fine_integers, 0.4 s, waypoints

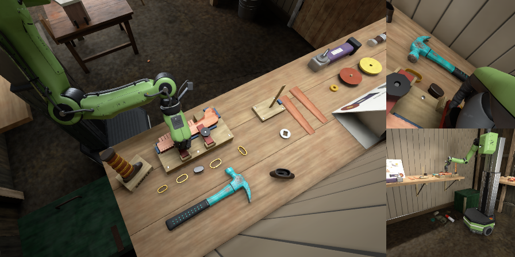R 432 -488 924, -7 -1 -100, 15 -99 0, 28, tips 15 18 124, 15 78 126, 7 44 74, -10 40 66. Base. Camera 400 -778 1623, 10 42 -90, 97 -25 -1
43171,-48775,92357,31286,2370,-1070,2788,1511,1784,12431,1533,7770,12566,659,4372,7406,-991,4014,6586,0,0,0

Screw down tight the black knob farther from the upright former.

40827,-48623,92263,31219,2322,-2164,2638,1514,1794,12432,1527,7475,12553,661,4384,7357,-989,4014,6596,-2,0,3
